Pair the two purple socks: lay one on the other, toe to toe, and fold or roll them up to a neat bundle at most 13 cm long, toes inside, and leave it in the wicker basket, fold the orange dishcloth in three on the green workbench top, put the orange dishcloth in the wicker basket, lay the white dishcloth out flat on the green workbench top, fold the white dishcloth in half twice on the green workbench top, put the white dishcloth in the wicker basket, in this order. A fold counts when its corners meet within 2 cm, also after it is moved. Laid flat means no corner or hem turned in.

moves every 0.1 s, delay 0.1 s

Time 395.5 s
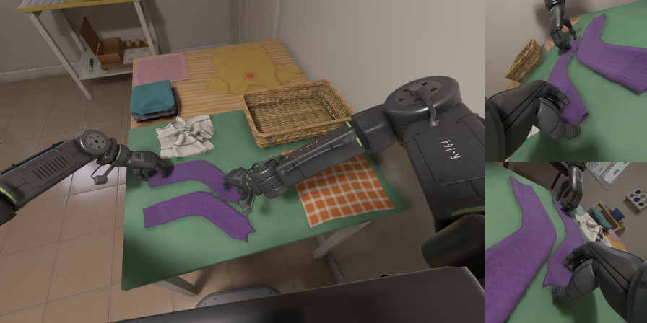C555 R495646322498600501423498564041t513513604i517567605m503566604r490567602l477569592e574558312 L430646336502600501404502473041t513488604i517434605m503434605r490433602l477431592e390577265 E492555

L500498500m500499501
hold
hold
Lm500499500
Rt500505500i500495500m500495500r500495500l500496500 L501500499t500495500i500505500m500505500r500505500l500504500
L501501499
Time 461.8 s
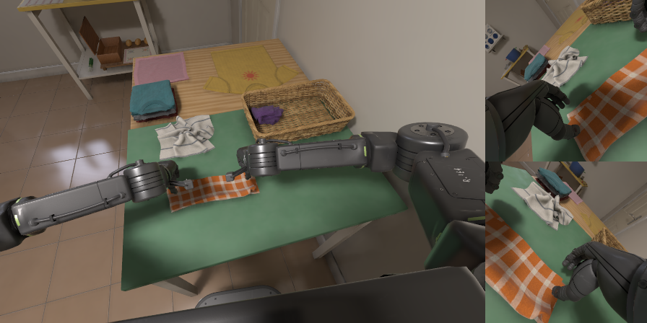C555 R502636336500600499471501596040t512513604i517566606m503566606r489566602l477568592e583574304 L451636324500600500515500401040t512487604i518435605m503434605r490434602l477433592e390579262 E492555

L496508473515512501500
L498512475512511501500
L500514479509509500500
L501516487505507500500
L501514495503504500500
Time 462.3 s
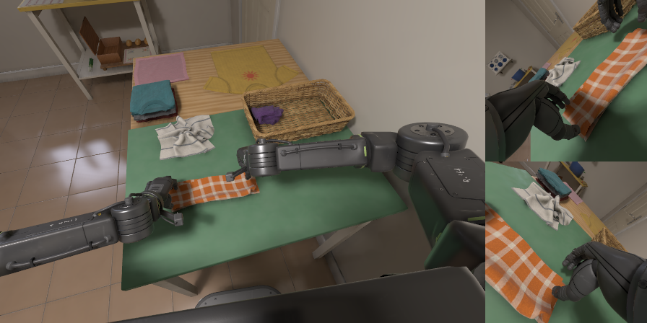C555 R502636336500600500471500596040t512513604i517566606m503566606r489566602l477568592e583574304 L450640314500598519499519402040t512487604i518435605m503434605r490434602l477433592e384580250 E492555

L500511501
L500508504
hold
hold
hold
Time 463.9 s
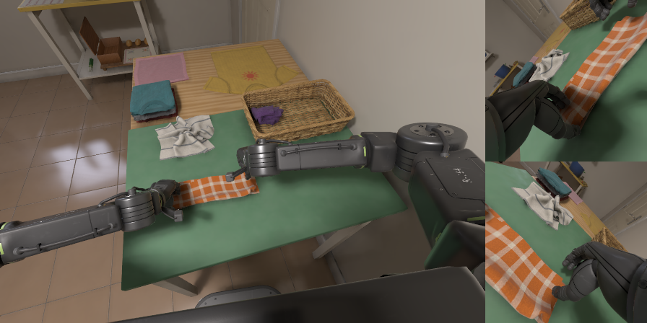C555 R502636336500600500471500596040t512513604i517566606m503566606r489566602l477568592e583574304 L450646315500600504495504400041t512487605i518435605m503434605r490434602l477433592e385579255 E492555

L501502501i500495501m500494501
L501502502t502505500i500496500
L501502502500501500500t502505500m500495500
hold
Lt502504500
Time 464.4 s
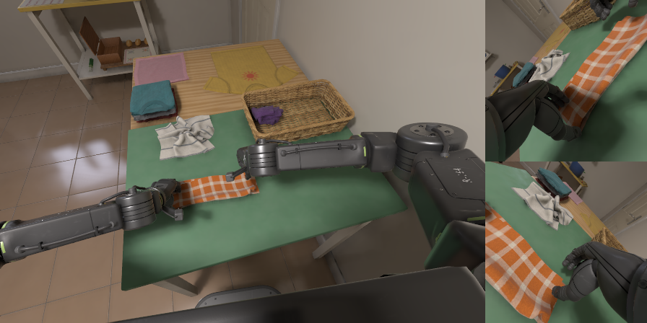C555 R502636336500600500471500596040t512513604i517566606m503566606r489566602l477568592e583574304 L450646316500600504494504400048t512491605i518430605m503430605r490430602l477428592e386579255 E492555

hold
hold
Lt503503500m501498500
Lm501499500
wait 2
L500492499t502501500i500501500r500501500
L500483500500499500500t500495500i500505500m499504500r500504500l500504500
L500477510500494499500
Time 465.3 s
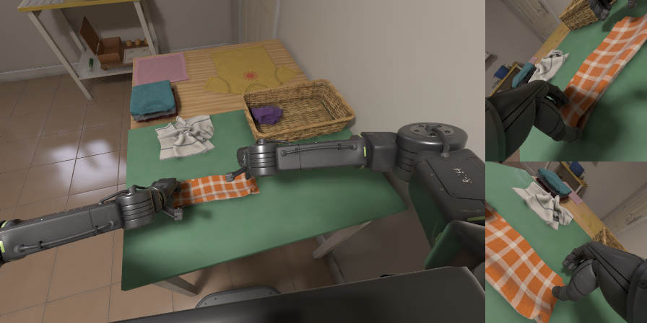C555 R502636336500600499471500596040t512513604i517566606m503566606r489566602l477568592e583574304 L450645316500600504494504400051t514493604i518430605m504428605r490430602l477428592e386579255 E492555

L501477519498488499500m499505500
L501481526497485500500t499499500i500501500m500500501r500504500l500503499
L501485527496484500500t500494500i500504500m500501500r500505500l500505500e514499525
L501491519497489500500t500499500i500501500r500500499l500500499e511499519
L500496510499494500500t500495500i500503500m500503500r500498500l500498500
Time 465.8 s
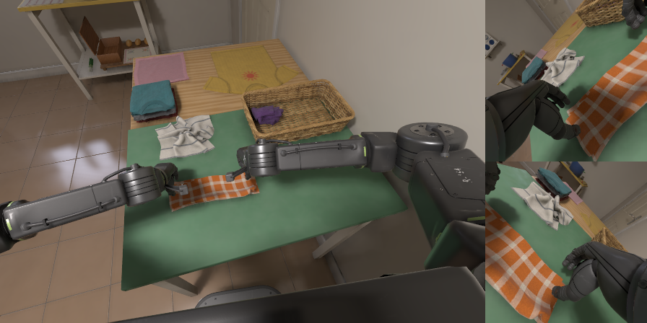C555 R502636336500600499471500596040t512513604i517566606m503566606r489566602l477568592e583574304 L450637324501600500511500401039t513486604i518436605m503432605r490436602l477435592e388577261 E492555

L500498502t500502500i500498500
Lr500499500
hold
hold
R502509503500501500500 L500509502
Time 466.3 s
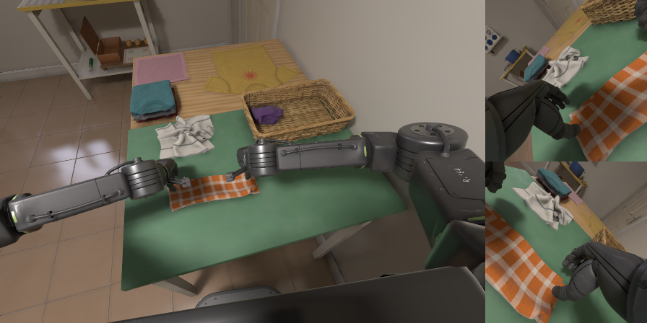C555 R502636336500600500471500596040t512513604i517566606m503566606r489566602l477568592e583574304 L450636326501600500514500401039t513487604i518435605m503435605r490434602l477432592e389577263 E492555

R504518505500502500500 L500518504500501500500
R504523506 L500523504
R504523504500502500500e495508499 L500522503500501501500
R502519502 L500518501500501501500
R502515501 L500513500
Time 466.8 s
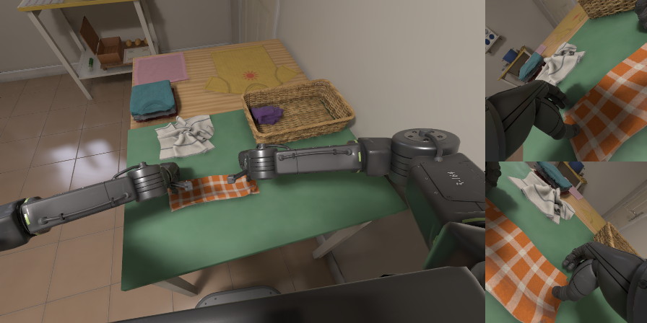C555 R503643338500600499473501596040t512513604i517566606m503566606r489566602l477568592e582576303 L450643327500600499513499401040t513487604i518435605m503435605r490434602l477432592e391580263 E492555

L500508499
R501504499
hold
hold
hold
Rt500505501i500494500m500494500r500495500l500496500 Lt500496501i500505500m500505500r500505500l500505500
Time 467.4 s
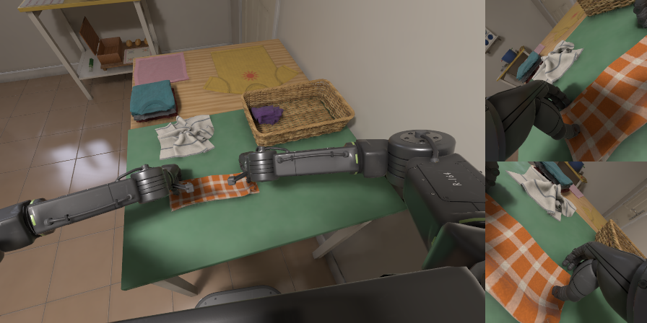C555 R503645339500600499473501596040t513513604i517566606m503566606r489566602l477568592e581577304 L450646328500600499513499401039t513486604i518435605m503435605r490434602l477432592e392581264 E492555

Lt500496500
Rm500494500r500495500 Lt500495500i500505500m500506500r500505500l500505500
Rt500505500i500494500m500494500r500495500l500497500 Lt500495500i500505500m500506500r500505500l500505500
R500502500t500506500i500494500m500494500r500495500l500496500 Li500505500m500506500r500505500l500505500
Ri500494500m500494500r500495500 Lt500495500i500505500m500506500r500505500l500505500
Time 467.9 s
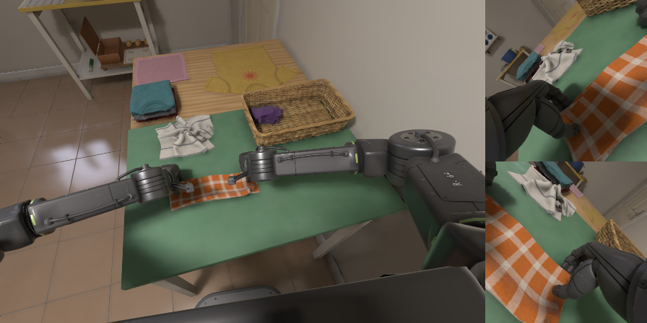C555 R503645339500600499473501596030t512514605i517558606m503558606r489559602l477563592e581577304 L450645328500600499513499401030t512485605i518441605m503442606r490441602l477439592e392581264 E492555

Rt500507500i500494500m500494500r500495500l500496500 Lt500494500i500506500m500506500r500505500l500505500
Rt500508500i500494500m500494500r500495500l500495500 Li500506500m500506500r500505500l500505500
Rt501509499i500494499m500494499r500495500l500495500 Lt501498500i500506500m500506500r500505500l500505500
Rt501510499i500493499m500494499r500495500l500494500 Li500506500m500506500r500505500l500505500
Rt501510499i500494500m500494500r500495500l500494500 Li500507499m500506499r500505500l500505500
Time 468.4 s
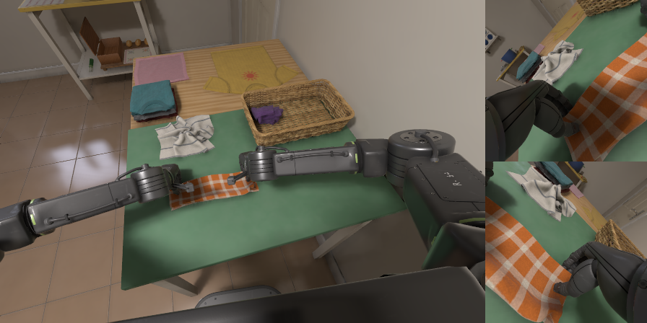C555 R503645339500600499473501596017t512520605i517549605m503549605r489552602l477556592e581577304 L450645328500600499513499401022t512484605i518449606m503451606r490448602l477447592e392581264 E492555

Rt501504499m500495500r500495500l500494500 Li500507499m500506499r500505500l500505500
Ri500495500m500495500r500495500l500494500 Li500507500m500506500r500505500l500505500
Ri500493498m500494499r500495500l500494500 Li500505500m500505500r500505500l500505500
Rm500494500r500495500l501494500 Li500506499m500505500r500505500l500505500
Rt501509499m500498499r500493500l501492499 L499502499t500494499i500503499m500501499r500506500l500506500
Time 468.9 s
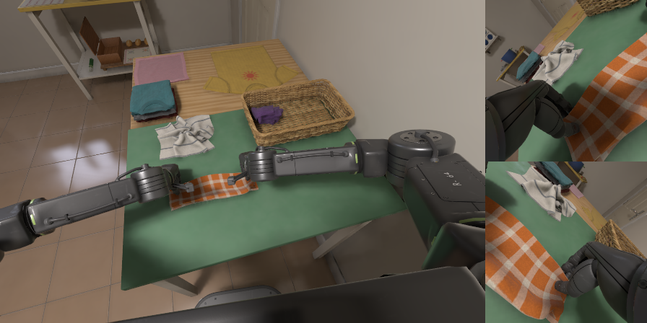C555 R503645339500600499473501596007t512522605i518541605m503541606r489544602l476546592e581577304 L450645328500600499513499401014t512485605i518457606m503459606r490456602l476454592e392581264 E492555

R501503499t502517496i499494498m501497498 Lt501485498i499505498m501503499r500505500
Rt502523492i499492496m501496496 Lt502477495i499508497m501505498
Rt502521493i499491496m501495497l500499500 Lt502475493i499509496m501506497l501502500
L500503500t502479493m500506497
Lt502479493i499508496
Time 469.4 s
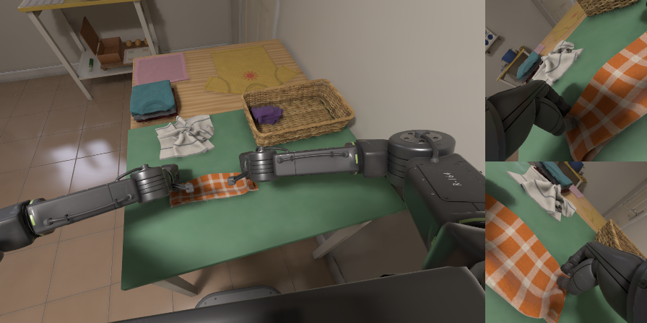C555 R503645339500600499473500596000t513529604i519539604m504540605r489538602l477540591e581577304 L450645328500600499513499401001t513476604i516463603m504462605r490461602l477460592e392581264 E492555

Rt502518493i497490495m500494497
Rt502518493
Lt502479493
Rt502518493m501494498
Ri495492496
hold
Rt502518493
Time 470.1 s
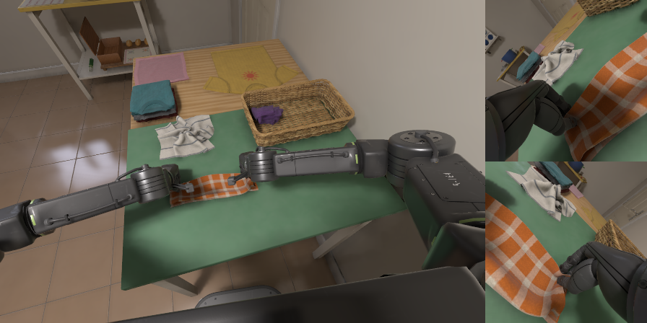C555 R503645339500600500473500596000t513531604i521538604m502538605r489538602l477540592e581577304 L450645328500600499513499401001t513476604i518463604m502462605r490462602l477461592e392581264 E492555

hold
R500499499t502516495 L499500500t502481494m502504498
R500490500t502514495i496493497m502495498 L499490500t501483495i499507497
R500479501t501513496i496494497m502496498 L499479501t501484496m501504498
R500469502 L499469502t501486496i498506497
R500467501t501512496i496495498 L500467501
R500477500 L500477500t501486496i498505498m500504498
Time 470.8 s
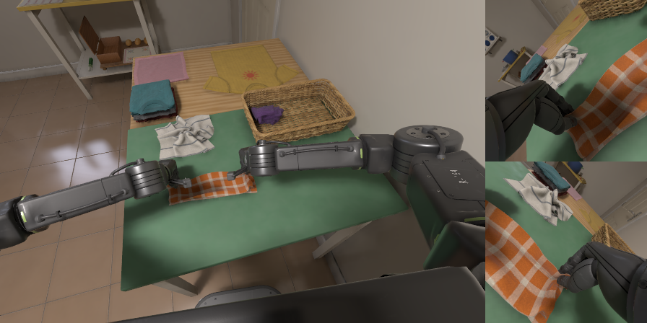C555 R503638339500600499473501596000t513531604i520538604m504539606r489538602l477540592e582575303 L450639328500600499513499401000t513475604i518463604m503462605r490462602l477461592e391579263 E492555

Rt501511497m500495498 L500488500t501487496
Rt501510497 Lt501488497
hold
hold
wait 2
R500485501501499500500e501490503 L500485500501499500500m501503498
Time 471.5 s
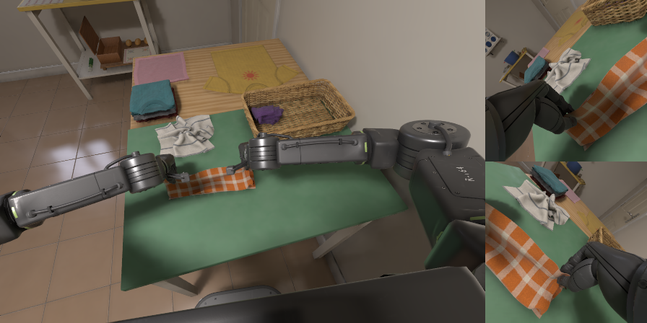C555 R503634339500600499473501596000t512531604i518540605m503539606r489538602l477540592e583573304 L450634328500600499513499401000t513475605i519462604m502462606r490462602l477461592e390577264 E492555

R499470503503497500500m500496498e504483504 L500470502503499500500i498505498
R499455505504496501500t501509497e507476505 L499455504505499500500t501489497
R499450504505495502500e508476504 L499450504506498501500e494479505
R499450505505495502500i499493497e508476503 L499450504505498501500e494473508
R499452504505495502500 L499452504505498501500e495467510
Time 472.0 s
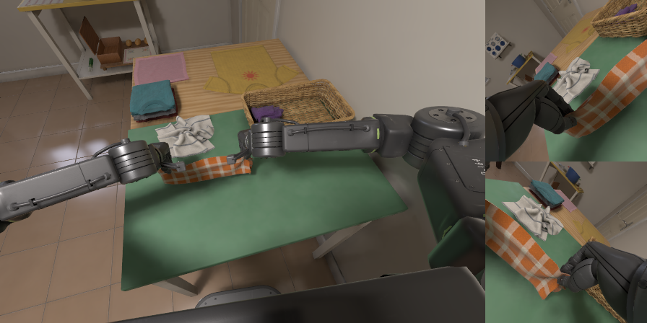C555 R502620341499600504469496595000t512531604i518540605m503539606r489538602l477540592e585566306 L449620330499600505515505401000t512474605i517462604m503461605r490462602l477461592e388572264 E492555

R499457504504496501500 L499457504504499501500e495467509
R499463503504496501500 L499463503504499500500e496469507
R499475502 L500475501e498479505
L500487500e500489503
Le500497501
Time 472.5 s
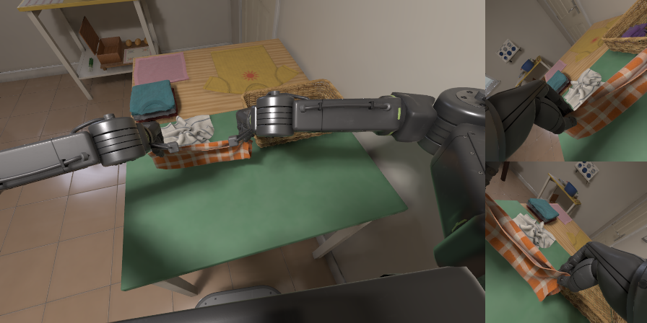C555 R502605343497599510464490593000t512531604i519540605m503539606r489538602l477540592e587558306 L449605332499599510516510402000t512474604i517462604m503461605r490462602l477461592e386560268 E492555

hold
hold
hold
hold
B502500498
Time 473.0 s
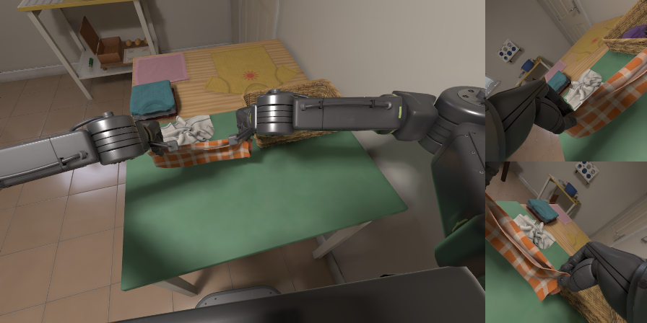C555 R502605343497599510464490593000t512531604i519540605m503539606r489538602l477540592e587558306 L449605332499599510516510402000t512474604i517462604m503461605r490462602l477461592e386559268 E492555

B510498486
B522494468
B533491452
B538490447
B535491452
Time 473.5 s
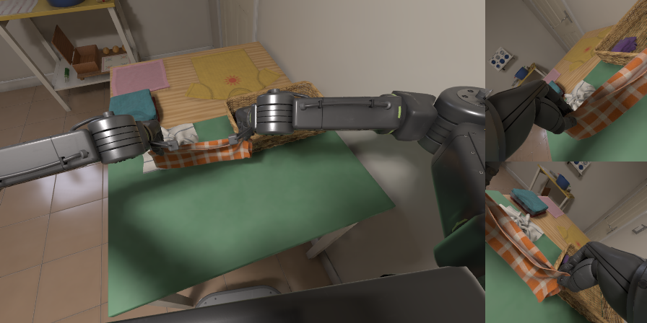C555 R502604344497599510464490593000t512531604i519540605m503539606r489538602l477540592e586558307 L449605333499599510516510402000t512474604i517462604m503461605r490462602l477461592e385559264 E492555

B524494466
hold
hold
hold
hold
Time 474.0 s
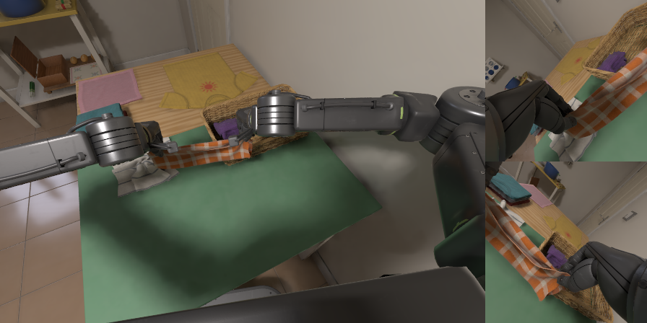C555 R502604342496599510464489593000t512531604i519540605m503539606r489538602l477540592e588558306 L449604331499599511516511402000t513474604i517461604m503461605r490462602l477461592e385559268 E492555

hold
hold
hold
hold
hold
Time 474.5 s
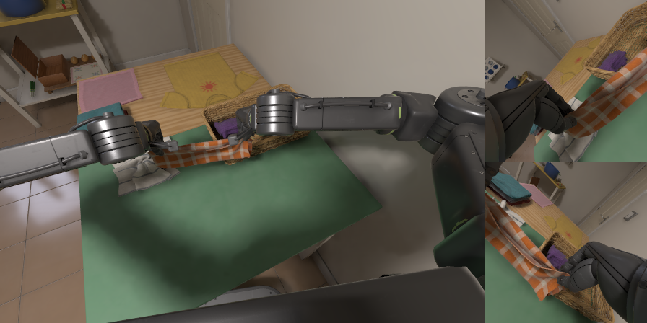C555 R502605343497600509464490593000t512531604i519540605m503539606r489538602l477540592e587558306 L449605332499599510516510402000t513474604i517461604m503461605r490462602l477461592e386559267 E492555

hold
hold
hold
hold
hold
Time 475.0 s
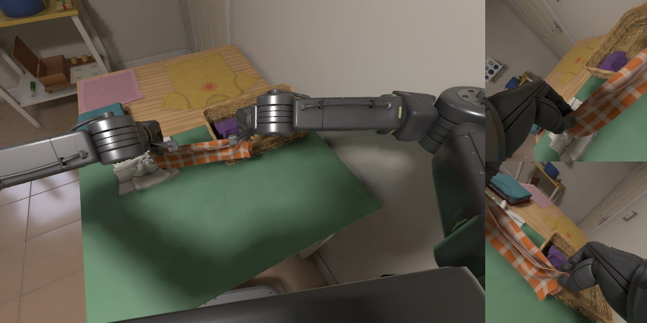C555 R502605343497599509464490593000t512531604i519540605m503539606r489538602l477540592e587558306 L449605332499599510516510402000t513474604i517461604m503461605r490462602l477461592e386559267 E492555

hold
hold
R511499511 L512499508500499500500e510495515
R522499522499499500500 L524499516499499500500e520486529
R532499533499498500500 L535499524499498500500e532480541
R537500538499498500500 L540499528499498500500e538477543
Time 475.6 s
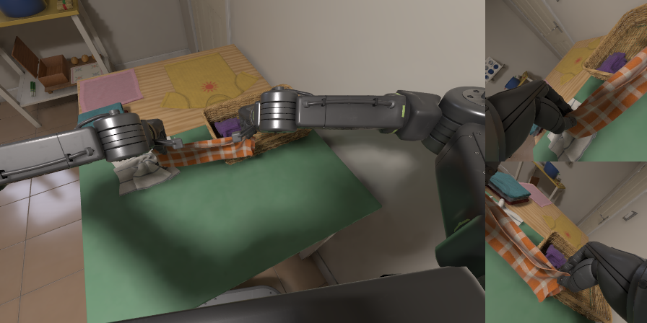C555 R505605346497600509463490593000t512531604i519540605m503539606r489538602l477540592e590557306 L452605334499600510517510402000t513474604i517461604m503461605r490462602l477461592e389557272 E492555

R539499540499498500500 L542499530499497500500e542475542
R539499540500498500500 L541499530499497500500e545473539
R538498539500498500500 L541498529499497500500e548475536
R539498540500498499500e506495496 L541498529499497500500e549481530
R538498540499498499500e503495498 L541498529e549491525
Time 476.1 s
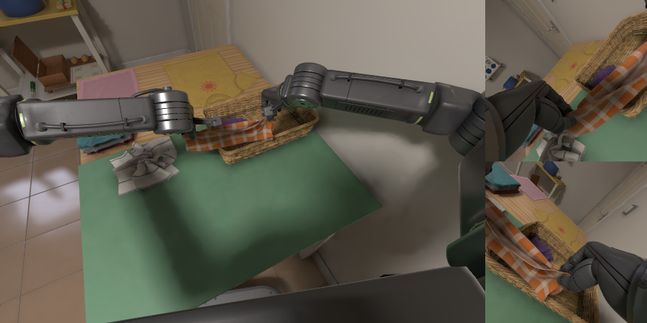C555 R520604362497600507460492591000t512531604i519540605m503539606r489538602l477540592e597554301 L468604347499600508521508402000t513474604i517461604m503461605r490462602l477461592e406546288 E492555

R539500540499498499500e501496500 L541499529499498500500e549500523
R538500540499498500500e498497502 L541500529499498500500e549504520
R538501538500498500500 L540502528499497499500
R536509530499498499500 L539510521499497499500
R534520520498499498500 L536521512497498499500
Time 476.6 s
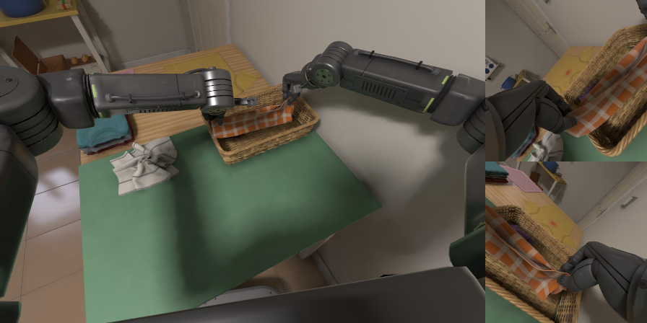C555 R536605380497600505457494590000t512531604i519540605m503539606r489538602l477540592e597552300 L486604359498600505524505403000t512474604i517461604m503461605r490462602l477461592e427545298 E492555

R525533505496499497500 L528534500496499499500
R516543493495500497500 L517544491495500498500
R506549492495500497500 L506550491495500498500e514529499
R499551498495500497500 L499552497495500498500e512528497
R493547509495500497500 L494548509494500498500
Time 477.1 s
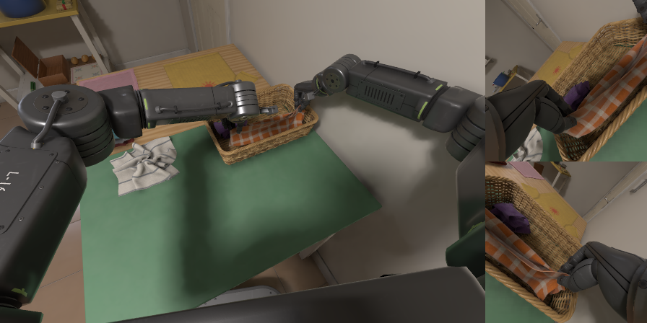C555 R546619383500600499456501590000t512531604i519540605m503539606r489538602l477540592e596558300 L497619361500600499526499404000t512474604i517462604m503461605r490462602l477461592e439555300 E492555

R491542518495500496500 L490542518494500498500
R489533523496500497500 L489534522496500498500
R489527522497500498500 L488527522497500498500e519527494
R490520518 L489521518e519527494
R492516513499500499500 L491516514e518523493
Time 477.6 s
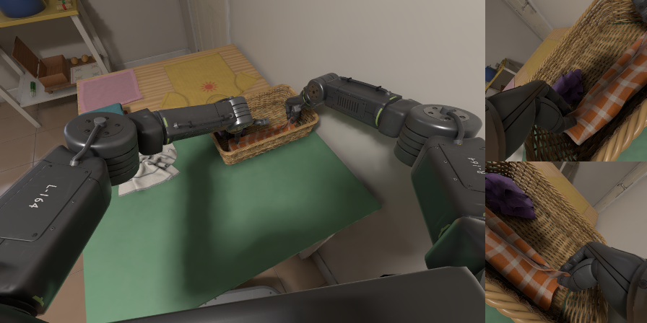C555 R543636390503600492456509589000t512531604i519540605m503539606r489538602l477540592e580567307 L494636367502600491526491404000t512474605i517462604m503462605r490462602l477461592e446565298 E492555

R494509507 L493510508500500500500e513515495
L496505503
hold
hold
hold
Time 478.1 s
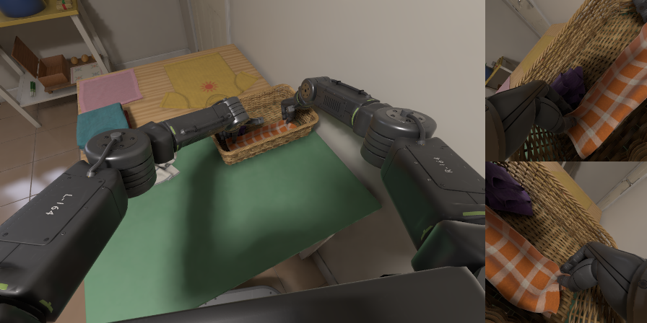C555 R541641394504599490456510589000t512531604i519540605m503539606r489538602l477540592e569571309 L492641371503599490526490404000t512474605i517462604m503462605r490462602l477461592e451571296 E492555

hold
hold
R498498497 L498499498
hold
hold
L498499498
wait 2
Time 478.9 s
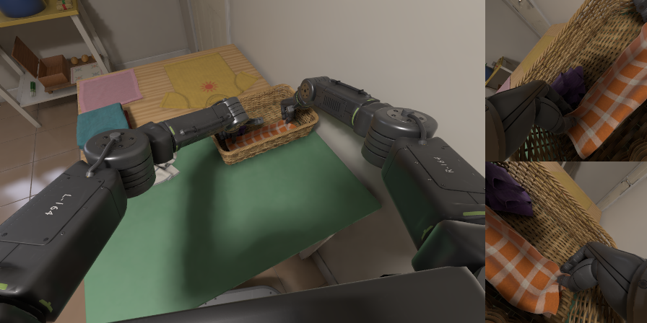C555 R541641394504599491456510589000t512531604i519540605m503539606r489538602l477540592e569570309 L492641371503599490526490404000t512474605i517462604m503462605r490462602l477461592e450571296 E492555

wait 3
R499498499 L498499500
R498498500t501506498i499496498m501499498r500503500l499503501 L498499501t501492498i500502499m501500499r499498500l499497500
R497498501t501499499i499506500m500508499r500508500l498509501 L497499502t500497499i501492501m500492500r499490501l498492501
R497499502t500492500i500516501m500511498r500515500l500514501 L497499502t500502500i500489501m500486501r500486500l499483500e507506498
R497499502t500490501i499516501m501515500r500515500l500517500 L497499502t500504500i500482502m500483501r500486500l500483500
